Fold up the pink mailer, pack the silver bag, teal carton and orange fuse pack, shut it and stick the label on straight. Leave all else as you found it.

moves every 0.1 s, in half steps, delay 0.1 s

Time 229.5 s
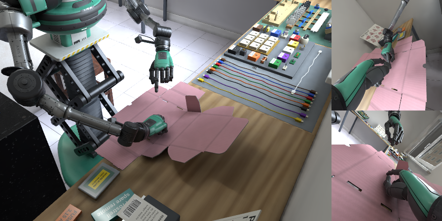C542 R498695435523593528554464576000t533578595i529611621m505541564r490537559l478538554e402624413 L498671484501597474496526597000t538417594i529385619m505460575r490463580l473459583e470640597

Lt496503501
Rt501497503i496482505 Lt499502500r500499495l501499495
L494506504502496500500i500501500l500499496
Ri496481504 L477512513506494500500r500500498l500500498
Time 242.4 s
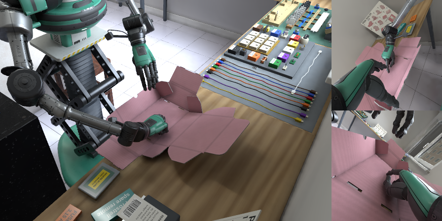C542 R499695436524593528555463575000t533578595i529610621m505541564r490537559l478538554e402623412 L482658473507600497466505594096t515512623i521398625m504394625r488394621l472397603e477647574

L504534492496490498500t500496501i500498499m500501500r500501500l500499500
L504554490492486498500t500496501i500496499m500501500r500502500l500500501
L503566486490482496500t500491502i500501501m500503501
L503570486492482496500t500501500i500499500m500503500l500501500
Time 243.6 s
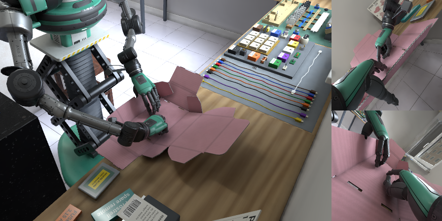C542 R499695435524593527555464575000t533578595i529611621m505541564r490537559l478538554e402623412 L483689468514598489445517582093t515507625i521399626m504399625r488399621l473402605e462650579

R484478499490504510500 L496530512t500501500
R472454491494520510500i500474504 L498528510t500496501i500501500m500503501
R459442478500528504500i499487501 Lt500491502i500505501m500507502
R452452458510520492500i502511498 Lt500490502i500506502
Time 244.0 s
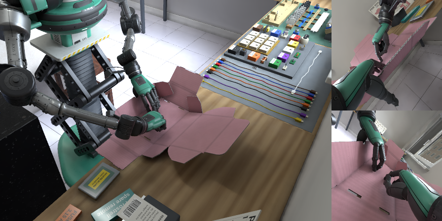C542 R497690435522594524559467574000t532578595i529591626m505541564r490537559l478538554e396619408 L483691469516598486446521582096t515508624i521396625m504395623r488399621l473401605e461650581

R446474438517510485500i501517496e426494493 Lt500491502i500506502m500508502
R443486428519508481500t500501499i501520495e434504504 Lt500494501i500506502
R443488426519510479500i498514496 Lt500494501i500507502m500508502
R441488426517514481500e437516518 Lt500495500
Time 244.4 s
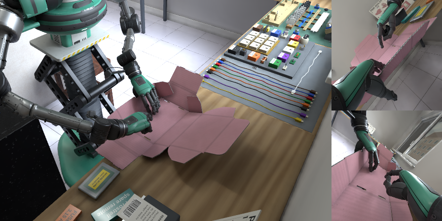C542 R485681423533590529566456561000t532578595i530601623m505541564r490537559l478538554e380617405 L483691469517597485446522581085t515496627i521397625m504395624r488399621l472401605e461650581

R437486428515518485500e435518522 Li500507502
R435484430513520486500i500501500e433516526 Lt500499500
R442486438510520488500e443512524 Lt499516497i501500500m500504502
R467494463506512494500e469508515 Lm500505502
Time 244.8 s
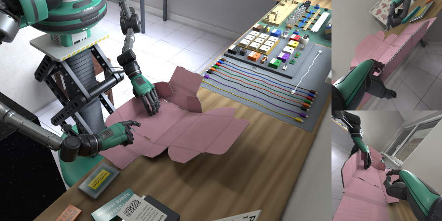C542 R472677408548581533566442548000t532578595i528609621m505541564r490537559l478538554e366619409 L483691469517597485446522581080t516491627i521397625m504396624r488399621l472401605e461650581

Li501501500
R502500498 Lt500505499i501505501m500507503
Li500507501m500509503
R504506490498502502500 Li500507501m500509503
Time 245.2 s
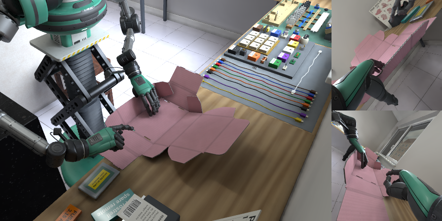C542 R468676404552579532567439542000t532578595i529610621m505541564r490537559l478538554e362620411 L483691469517597485446522581096t514507624i521395624m504394624r488399621l472400605e460650581

R517520465494504512500 Li500507501m500510503
R532532441489506520500 Lm500511503
R538536433487512524500 Li500506502m500512503
R536540435487514524500 Lm500512503
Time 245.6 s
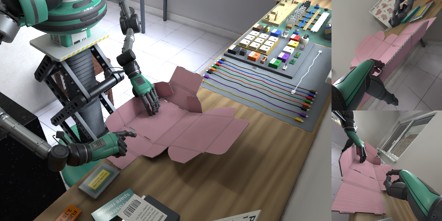C542 R471680397547584528572446543000t532578595i529610621m505541564r490537559l478538554e367621409 L483691469517597485446522581095t515507624i521399624m504395624r488399621l472400605e460650581

R536546439489510520500 Lm500512503
R542548454491502514500 Lm500513503
R550546490494494510500
R547532518496490506500 Lm501514502
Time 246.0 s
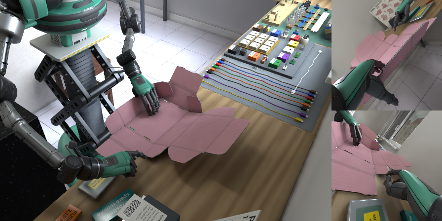C542 R478690385536591519581459542000t532578595i529610621m505541564r490537559l478538554e383623409 L483691469517597485446522581094t515507625i521399625m504396625r488399621l472400605e460650581

R521496529e502492496 Lm501514502
R495466532 Lm501514502
R484458541 Lm501514502
R484464549500504500500i503504498 Li500502501
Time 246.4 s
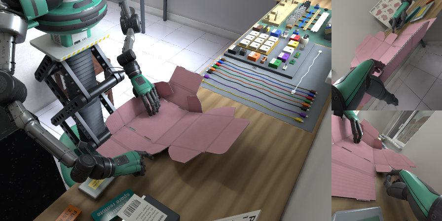C542 R483690389533593518581462546000t532578595i526606623m505541564r490537559l478538554e386622408 L483691469517597485446522581093t515507625i521401626m504397625r488399621l472400605e461650581

R488470556500516500500i503505498 Lm501515502
R490474560502526500500 Li501502501
R496482564502534500500i502503499 Lm501516502
R502488560500534502500
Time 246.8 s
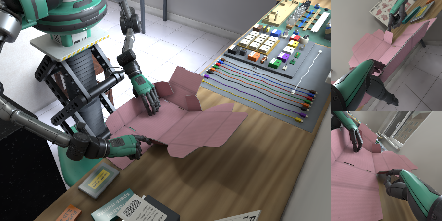C542 R480683400535593515585462537000t532578595i529611621m505541564r490537559l478538554e371618407 L483691469517597484446522581093t515507625i521400626m504397625r488399621l472400605e460650581

R506494544500524502500 Lm501517502
R509496524502516500500
R509502516500512502500i501500500 Li500502500m501518501
R509502516500512502500e515470483
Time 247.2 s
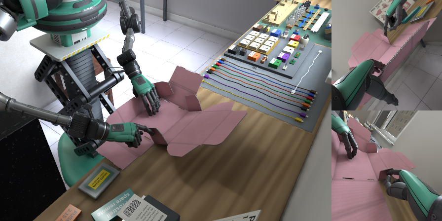C542 R481681409536593508591463520000t532578595i530611621m505541564r490537559l478538554e365612405 L483691469517597484446522581093t515507625i521400626m504397625r488399621l472400605e460650581

R509502520502510502500e510484490 Li500501500
R509500520502510502500i499500500e500510504 Lm500518501
R515504525500512502500i499500500e493540520 Lm500518501
R523508527498518502500e495570538 Lm501519501
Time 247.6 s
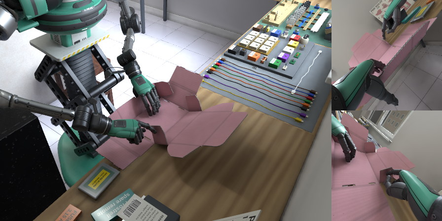C542 R482681413536593505592464512000t532578595i530611621m505541564r490537559l478538554e367610403 L483691469517597484446522581093t515507625i521400626m504398625r488399621l472400605e461650581

R529514527498524504500e500586552 Li500500501m501519501
R535522525500528504500e510592562
R541532526500528502500e521596575 Lm501520501
R515520523498528500500e501576572
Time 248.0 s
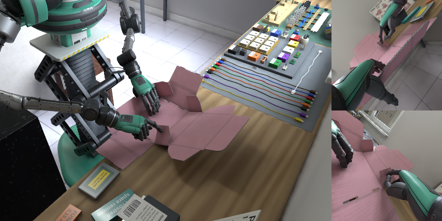C542 R488684419534594500594466498000t532578595i529610621m505541564r490537559l478538554e367626413 L483691469517597485446522581093t515507625i521400626m504397625r488399621l472400605e461650581

R467488517498524498500 Li500499500
R432460509498520496500 Lm501520501
R422454509498520494500 Li500499499m501521501
R420462503498520494500i500499500 Li500499499
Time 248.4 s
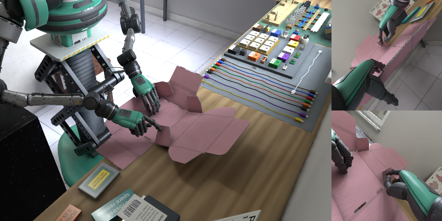C542 R483682423535593493591464481000t532578595i529611621m505541564r490537559l478538554e360635424 L483691469517597484446522581093t515507625i521400626m504397625r488399621l472400605e461650581

R416476491498520496500
R413494481498516500500 Li500498499
R411508477500510504500 Li501497498m501522501
R409518481502504506500 Li501496498
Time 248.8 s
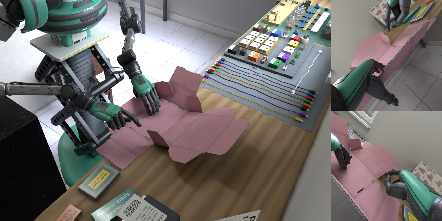C542 R464676421537592487587461469000t532578595i529610621m505541564r490537559l478538554e341629432 L483691469517597484446522581093t515507625i521401626m504398625r488399621l472400605e461650581

R408526491504502510500 Li501496497
R410530507505504514500 Li501494497
R413528523505504514500 Li501494496
R420524541505502516500 Li500496498m501523501
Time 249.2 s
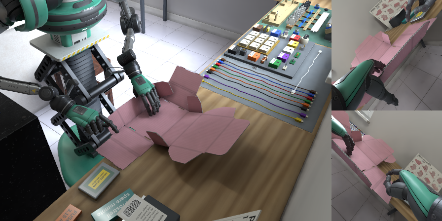C542 R444680419531594488588467466000t532578595i529610621m505541564r490537559l478538554e328617436 L483691468517597484446522581094t515507625i521398625m504398625r488399621l472400605e461650581

R430520557505498516500 Li499502502
R458520566507494520500 Li499504503
R497520570511490524500
R518516553509490524500 Li500503501
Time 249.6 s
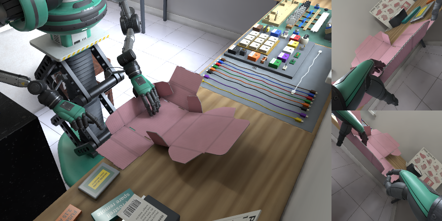C542 R429685430520598492591479466000t532578595i529610621m505541564r490537559l478538554e320609443 L483691469517597485446522581095t515507625i521396625m504398625r488399621l472400605e461650581

R513508523 Li500502500m500524500
R504502506502498504500 Li500502500
Li500502500
hold
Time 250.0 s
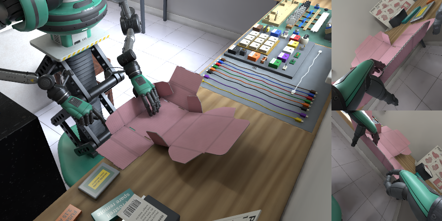C542 R431687438510599497594490469000t532578595i529610621m505541564r490537559l478538554e325612436 L483691468517597484446522581093t515507625i521398625m504399625r488399621l472400605e461650581

R510494488500490502500
R527484469500472504500 Lm501523501
R544476456502464504500
R552476454502468504500
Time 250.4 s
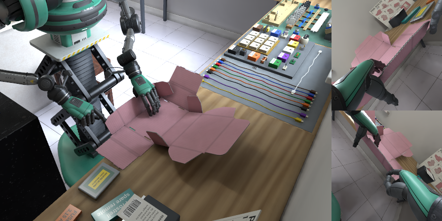C542 R434685435509600497597491478000t532578595i529610621m505541564r490537559l478538554e329607427 L483691468517597485446522581093t515507625i521399625m504399625r488399621l472400605e461650581

R555476466500480502500
R561474484500494502500
R564476510 Lm501523501
R561478532500500498500
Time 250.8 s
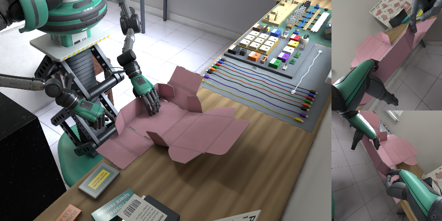C542 R446680428507600499600493493000t532578595i529608622m505541564r490537559l478538554e340604414 L483691468517597485446522581093t515507625i521399625m504399625r488399621l472400605e461650581

R550484548500492498500i501502500 Li500501501
R536490557500482500500
R518502563500480506500i501504499 Li500502501
R500512566500482510500
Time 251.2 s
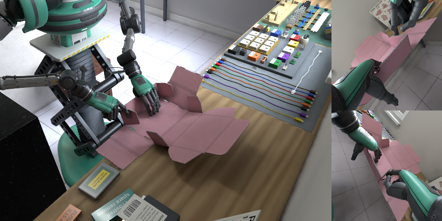C542 R456677437507600500600493499000t532578595i528609622m505541564r490537559l478538554e347619418 L483691468517597485446522581093t515507625i521399626m504399625r488399621l472400605e461650581

R497498538500490512500i501504498 Li501500500
R505466486500500510500
R504454442500506506500i502501499 Lm501524501
R495468422502508502500i501498501 Li500501500
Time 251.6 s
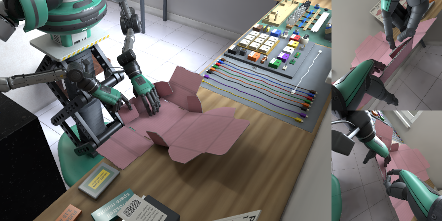C542 R456675444499600500600501506000t532578595i529613620m505541564r490537559l478538554e351623418 L483691468517597484446522581093t515507625i521399626m504398625r488399621l472400605e461650581

R481490415502508500500i500497501
R467506417500506500500
R453520428500506498500
R440534442498508494500 Li500501500
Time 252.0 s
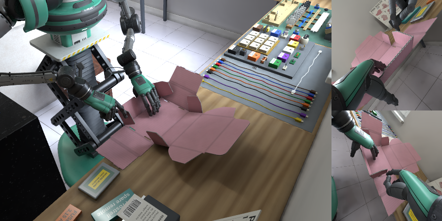C542 R452672427499600500600501501000t532578595i529610621m505541564r490537559l478538554e346609412 L483691468517597484446523581093t515507625i521399626m504399625r488399621l472400605e461650581

R434540458498506492500
R435540474500502490500e521378473 Le500502494
R441536484500498490500 Li499501500e508500496
R454530486500500490500
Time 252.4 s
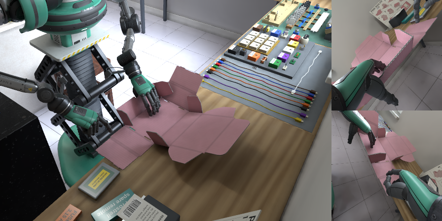C542 R439679418505600499600495498000t532578595i529610621m505541564r490537559l478538554e346582406 L483691468517597484446523581093t515507625i521399625m504399625r488399621l472400605e460650581

R468526493500500492500
R478524493500500494500 Li500501500m501524500
R480522493500500494500
R480522493500500494500
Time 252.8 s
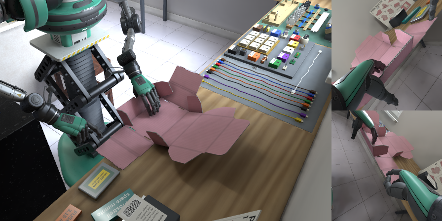C542 R432684416511599499599489499000t532578595i529610621m505541564r490537559l478538554e344580407 L483691468517597484446523581093t515507625i521399625m504399625r488399621l472400605e461650581

R480524495500502492500
R486532497500502490500
R494536498500502490500
R496540498500502488500
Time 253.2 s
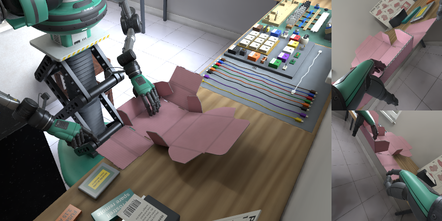C542 R428691414517599499599483498000t532578595i529610621m505541564r490537559l478538554e342583409 L483691468517597484446523581093t515507625i521400625m504399625r488399621l472400605e461650581

R498538498498502488500
R508536492498502488500 Li500500501
R533532471500502488500
R545512464500500490500
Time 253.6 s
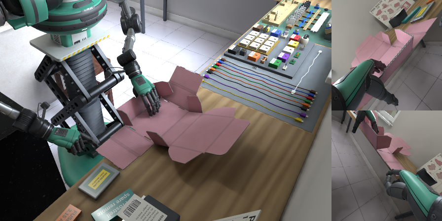C542 R427698414524597499597476497000t532578595i529610621m505541564r490537559l478538554e344590408 L483691468517597484446523581092t515507625i521400625m504399625r488399621l472400605e461650581

R531466475500500498500
R516428495500498506500 Li501499500
R514414505500498508500 Li501500500
R520418509500498506500i498501500
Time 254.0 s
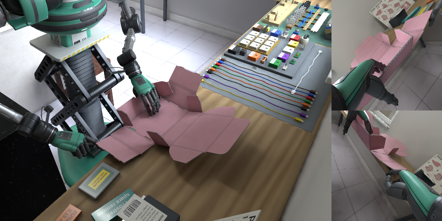C542 R434696409528596499596472497000t532578595i530609621m505541564r490537559l478538554e344590407 L483691468517597485446523581092t515507625i521399626m504399625r488399621l472400605e461650581

R524434513502498504500 Li500500499
R525446515502496504500 Li500499499
R529452517i499502499 Li500498498m501519501
R535456519500494502500 Li500496498m500516502
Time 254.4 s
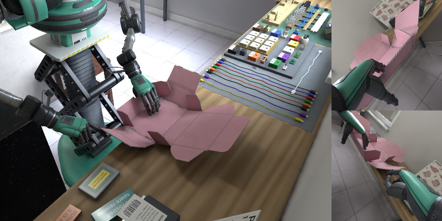C542 R438679411525597499597475499000t532578595i528609622m505541564r490537559l478538554e342581408 L483690469517597484446523581089t515507625i521401626m504405625r488399621l472400605e461650581

R539460523500492502500 Li501495497m500514502
R541464524500490502500 Li501494496m500513502
R543468526500490502500i501501500 Li500496498m501511503
R547472528502488500500 Li499500500m501510503
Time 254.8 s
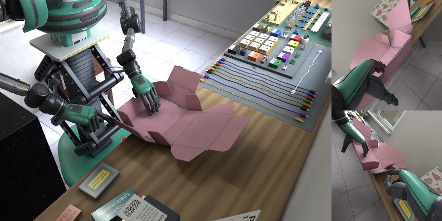C542 R445670416524597500597476504000t532578595i528610621m505541564r490537559l478538554e346576406 L483690469517597484446523581090t515507625i522399625m504406625r488399621l472400605e461650581

R551476530502488500500 Li499502502m501509503
R557480532500488502500 Lm501507503
R565486534500488502500i501501499 Lm501506503
R571496539500486504500 Lm501505503
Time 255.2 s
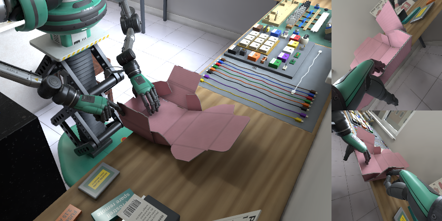C542 R455665423522597502597478512000t532578595i528610622m505541564r490537559l478538554e357572401 L483690469518597484446523581090t515507625i521398625m504405626r488399621l472400605e461650581

R573506541500486506500 Li500501500m501505503
R574514545498488510500i501502499 Lm501504502
R559512532498492512500 Lm501503502
R514488491497502514500 Lm501502502
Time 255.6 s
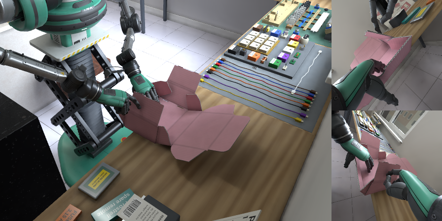C542 R470666432517598504596482521000t532578595i528608622m505541564r490537559l478538554e380568397 L483690469518597484446523581090t515507625i521399625m504404626r488399621l472400605e461650582

R472464449497510514500i502503499 Lm500501502
R453454430497516516500i501503499 Lm500500503
R456452432497516516500 Lm500499503
R478448441497508516500 Lm501499503
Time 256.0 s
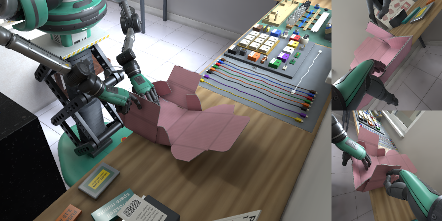C542 R467660426507600502598492517000t532578595i529610621m505541564r490537559l478538554e384554401 L482690469517597484446523581091t515507625i521399625m504403625r488399621l472400605e461650582

R510448458498498512500 Lm501498502
R551460486498484506500i500499500 Lm501498502
R574476509500474500500i499499501e565484520 Lm501497502
R569488517502472498500i499499501e546510502
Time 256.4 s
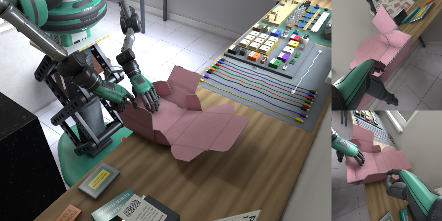C542 R468650419500600500598500519000t532578595i530611621m505541564r490537559l478538554e391537411 L482690469517597484446523581091t515507625i521399625m504402625r488399621l472400605e461650582

R550492510502478498500e520518491 Lm501497502
R524498501i500499500e508512492 Lm500496502
R508500496500498500500e500504496 Lm500495502
R502502496500500500500e498502498
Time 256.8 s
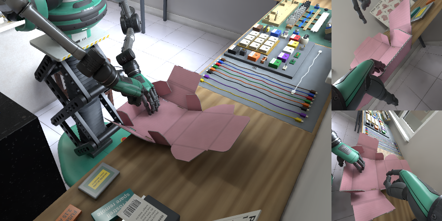C542 R478647422501600500594499534000t532578595i529610622m505541564r490537559l478538554e398539411 L482690469517597484446523581091t515507625i521399625m504402625r488399621l472400605e461650582

Re498504498 Lm501494502
hold
Lm501494502
Lm501495501
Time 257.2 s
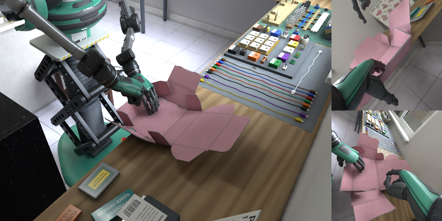C542 R478647422501600500594499534000t532578595i529610621m505540564r490537559l478538554e398539411 L482691469517597484446523581093t515507625i521399625m504399625r488399621l472400605e461650582

Rt500494508i499500501m500499504r500500501
Rt498474523i496498502m500501525r500497514l501497505 Lm501499502
Rt490437532i494494504m499526553r499509545l501497527 Lm500503502
Rt486429523i493496502m499559555r498540561l498520550 Li501502501m500506502
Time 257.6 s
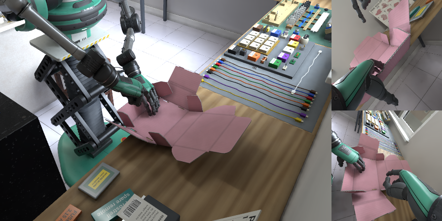C542 R478647422501600500594499534000t532572603i528610622m505539571r490536562l478537555e398539411 L482691469517597485446522581096t515507625i521398625m504391625r488399621l472400605e461650582

Rt486436507m499557536r498568548l492559546 Li501503501
Rt490462497i498500500r499558521l492569522 Lm500509502
Rt495481496m500517500r499531502l497545501 Lm500510502
Rt498492498m500511499r499514497l500518494 Li501503501m500511502
